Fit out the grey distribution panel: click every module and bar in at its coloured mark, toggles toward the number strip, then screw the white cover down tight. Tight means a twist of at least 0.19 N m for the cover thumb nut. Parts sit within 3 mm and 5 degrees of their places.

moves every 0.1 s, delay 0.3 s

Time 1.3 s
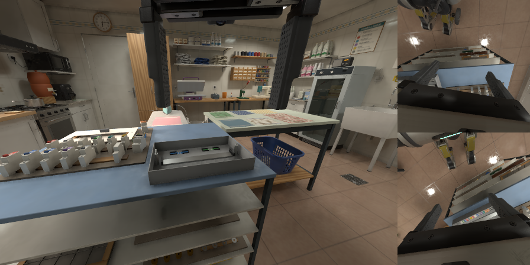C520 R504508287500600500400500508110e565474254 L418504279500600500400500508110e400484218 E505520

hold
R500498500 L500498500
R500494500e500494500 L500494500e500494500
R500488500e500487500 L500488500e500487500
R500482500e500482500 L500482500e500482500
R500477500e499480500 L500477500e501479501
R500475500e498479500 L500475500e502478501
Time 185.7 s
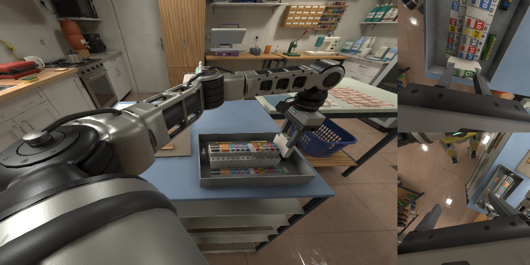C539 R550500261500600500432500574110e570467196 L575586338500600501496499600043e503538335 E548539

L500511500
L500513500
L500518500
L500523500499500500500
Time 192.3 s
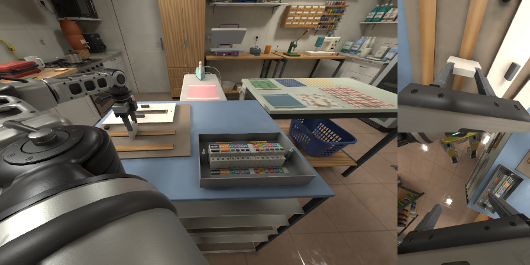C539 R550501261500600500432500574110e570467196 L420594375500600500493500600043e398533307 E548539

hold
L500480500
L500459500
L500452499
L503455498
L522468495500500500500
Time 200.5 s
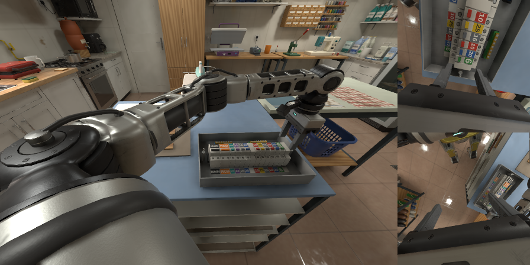C539 R550501261500600500432500574110e570468196 L573583341500600501495499600054e498535337 E548539

L452496520500500502500
L452497521500500502500
L452498522499499502500
L452498521499499502500e458496504
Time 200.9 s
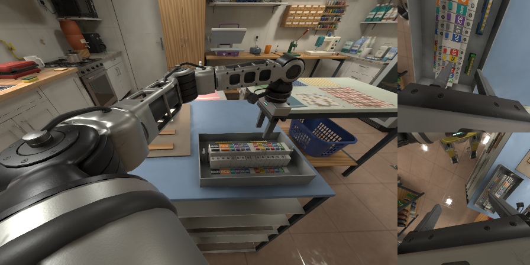C539 R550500261500600500432500574110e570467196 L551579349498600501495499600054e479535344 E548539

L452498521500500502474
L452498521500500502500
L452499521500500502500
L452500521500500502500
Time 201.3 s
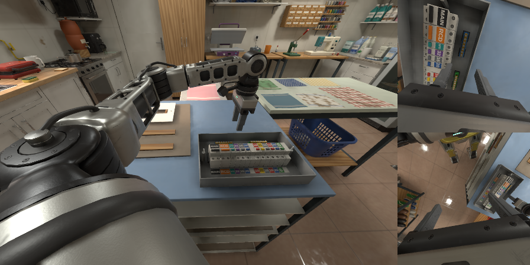C539 R550500261500600500432500574110e570467196 L530579359496600500494500600054e460535346 E548539

L452500521500500502500
L452499521500500502500
L452499521500500502500
L452500521500500502500
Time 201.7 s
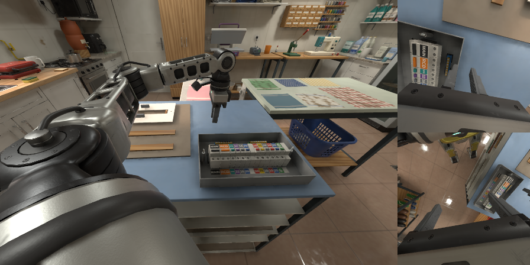C539 R550501261500600500432500574110e571468196 L508578368493600500494500600028e443535343 E548539

L452501521500500502500
L452501521500499502500
L452501521500499502500
L452501521500500502500
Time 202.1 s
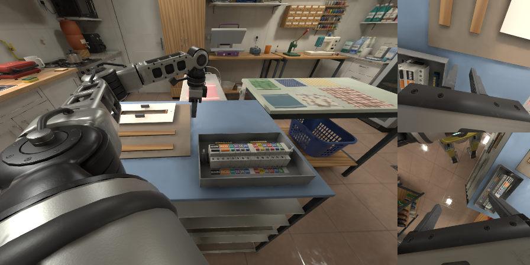C539 R550501261500600500432500574110e571468196 L486578377491600500495500600028e430535338 E548539

L452502521500500502500
L452503521500500502500
L452503521
L453503521501500502500
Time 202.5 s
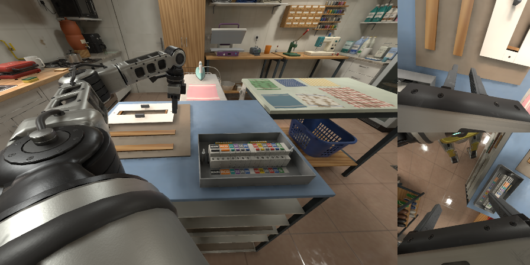C539 R550501261500600500432500574110e571468196 L465579386488599499494500600028e422535334 E548539

L453504521
L452505521500500502500
L452506521500500502500
L454508521500500502500
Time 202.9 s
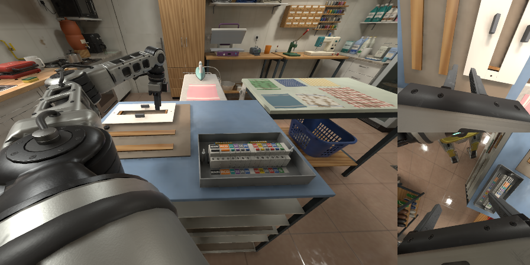C539 R550501261500600500432500574110e571467196 L443580395486599499494500600028e419534331 E548539

L457512520
L469519514501500502500
L482524508
L493520505
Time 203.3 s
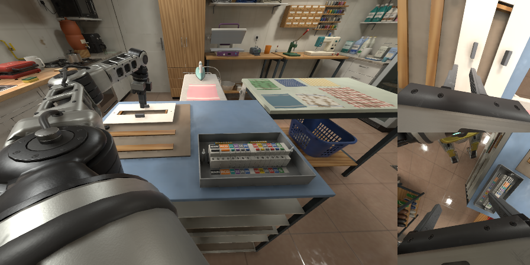C539 R550501261500600500432500574110e571467196 L422583404484599498494501600028e424535334 E548539

L499513502
hold
L501501500
hold
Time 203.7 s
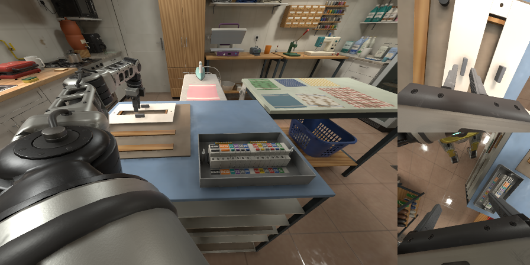C539 R550501261500600500432500574110e571467196 L415592407483598499494500600028e426537336 E548539

hold
hold
L501513501
L502525502
L501522502
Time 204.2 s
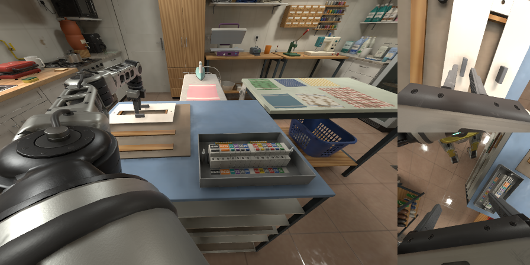C539 R550501261500600500432500574110e570467196 L415593407483598499494500600028e426537336 E548539

L500511501
L500504499
hold
hold
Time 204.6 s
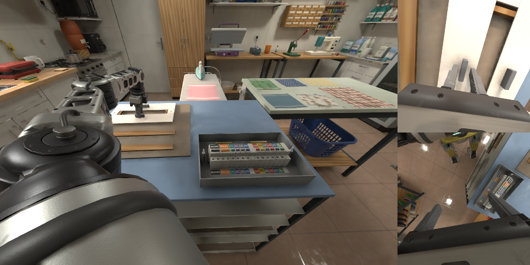C539 R550501261500600500432500574110e571467196 L415601408483598499494500600028e428540337 E548539

L501500501500499500472
hold
hold
hold
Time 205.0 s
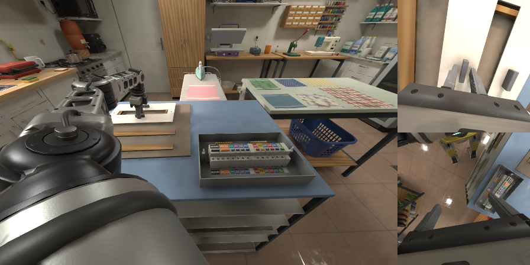C539 R550501261500600500432500574110e571467196 L415602408482598499493500600013e428540337 E548539

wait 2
L500482500
L500464500
L499456500500500500500
L502458498
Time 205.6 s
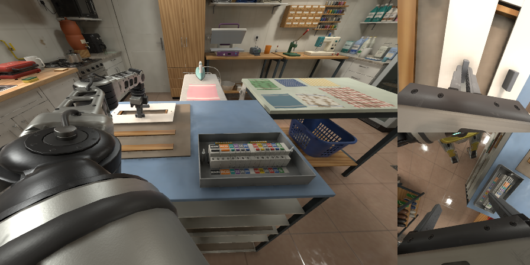C539 R550501261500600500432500574110e571467195 L416599408482598499493500600011e428539336 E548539

L516471490
L529484481
L537490475
L542492471
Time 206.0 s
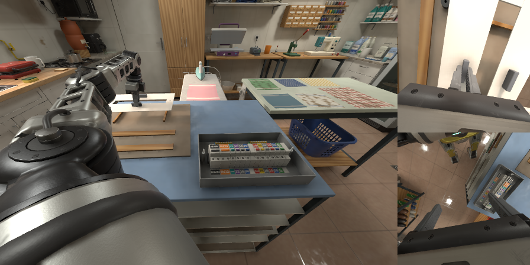C539 R550501261500600500432500574110e571467195 L420581405482598499493500600011e425535335 E548539

L545494469500501499500
L546496469
L547497469
L547498469
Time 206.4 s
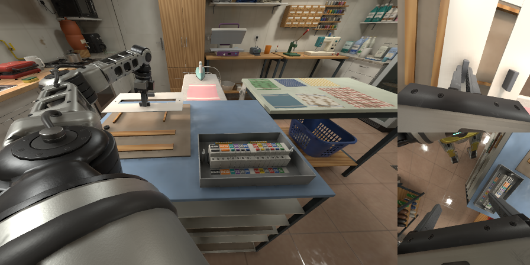C539 R550501261500600500432500574110e570467196 L436578394482598499493500600011e417534329 E548539

L547498469
L547498468
L547499468
L547500469
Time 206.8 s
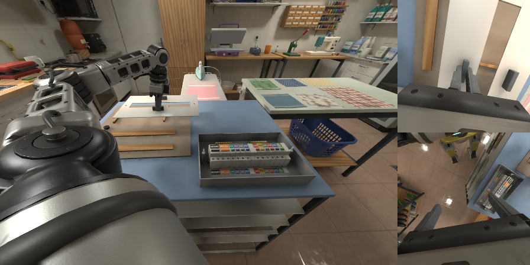C539 R550501261500600500432500574110e570467196 L456577381482598499494500600011e417534330 E548539

Re500500500 L548500469e520502513
L547500469e524501514
L546500469e527502515
L546501469500501500500
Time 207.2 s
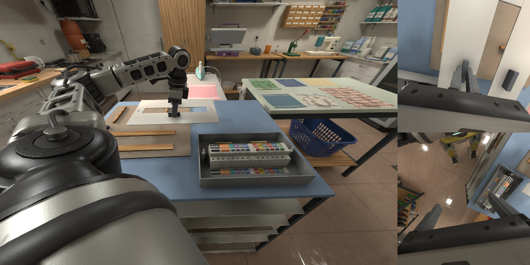C539 R550501261500600500432500574110e570467196 L477577367482598499493500600011e424535335 E548539

L546501469
L546501469
L545502469e538500511
L545502470500501499500e541491509
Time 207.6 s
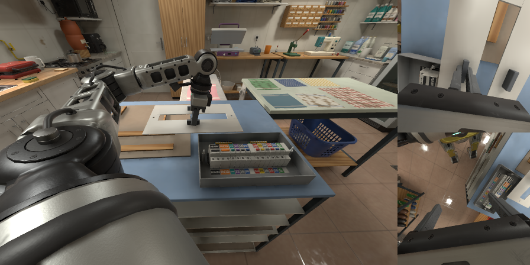C539 R550501261500600500432500574110e570467196 L498577354482598499494500600011e438537341 E548539

Re501500500 L546503470e543487506
Re501502500 L546504470e545486503
L545505470e546491500
L545506470e547499497
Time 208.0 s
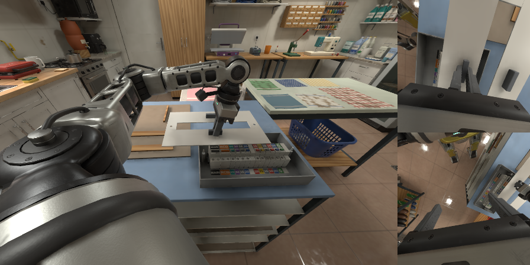C539 R550501261500600500432500574110e571468196 L518579340482598499495500600011e457535346 E548539

L541509472e545503494
L536512476e540505492
L525512483e528505493
L513509491e514503496
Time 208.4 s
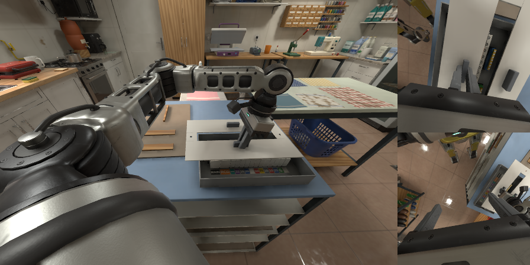C539 R550501261500600500432500574110e571468196 L538582327482598499495500600011e477533345 E548539

L504506497
hold
hold
hold
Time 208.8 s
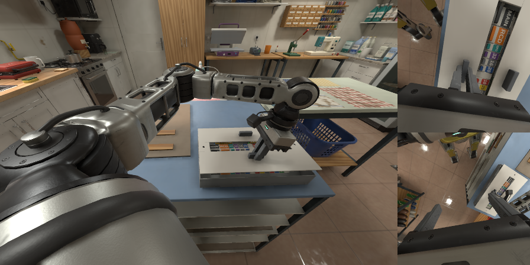C539 R550501261500600500432500574110e571468196 L545587322483598499495500600011e485535343 E548539

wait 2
L500502501
L500505502
L500505501501500501500
L500504500
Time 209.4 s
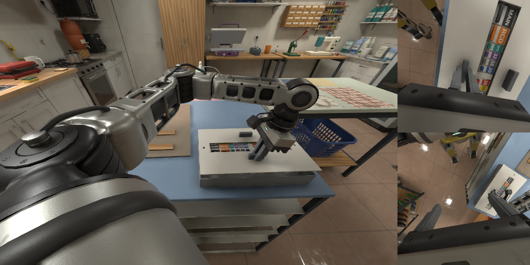C539 R550501261500600500432500574110e571468196 L545587323483598499495500600011e485535343 E548539

hold
hold
hold
L499500500
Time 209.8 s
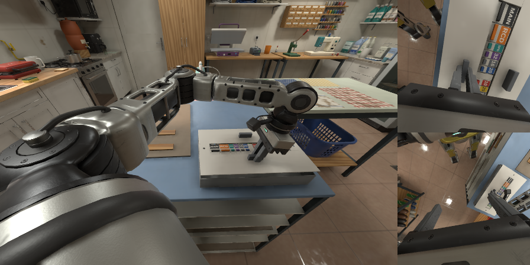C539 R550501261500600500432500574110e571468196 L545588323483598500495499600011e486535343 E548539

L499498500
L500500500
L500503500
hold
hold
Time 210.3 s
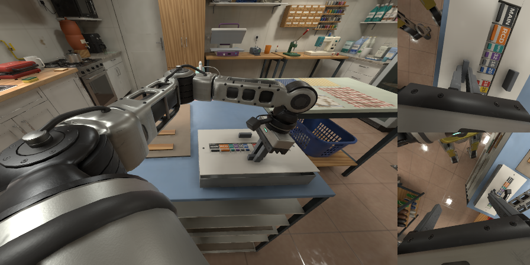C539 R550501261500600500432500574110e571468196 L545588323482598499495500600011e485535343 E548539

hold
L501505500
L501510500
L500510500
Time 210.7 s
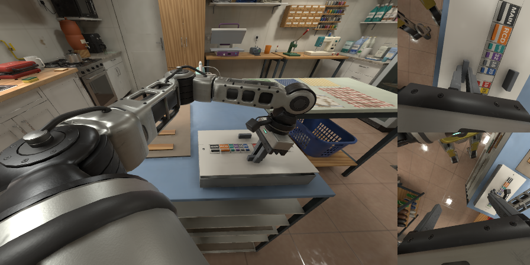C539 R550501261500600500432500574110e571468196 L545589323482598499495500600011e485536343 E548539

L500506500
hold
hold
hold
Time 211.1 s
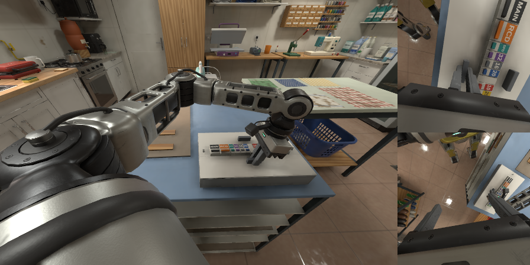C539 R550501261500600500432500574110e571468196 L545593323482598499495500600011e486538343 E548539

L500502500500500500510
hold
hold
hold
L500491500
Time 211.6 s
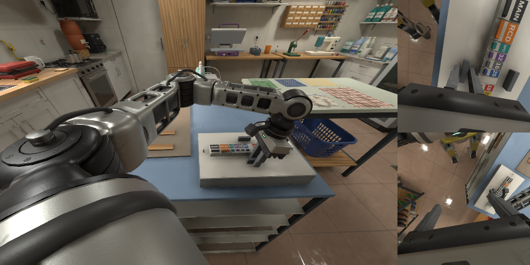C539 R550501261500600500432500574110e571468196 L545593323482598499495500600021e486538343 E548539

L500475500
L489469504500498499500
L468478512500496499500
L454487518500494499500e449493510
L450492519500493499500e446493506
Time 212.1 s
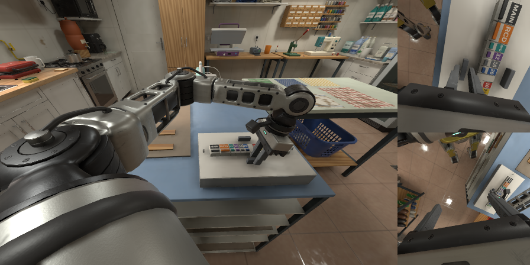C539 R550501261500600500432500574110e571468196 L545586323483598499495500600021e483534343 E548539

L450494518500493499500
L450496518500493499500
L450496519500493499500
L450497519500493499500
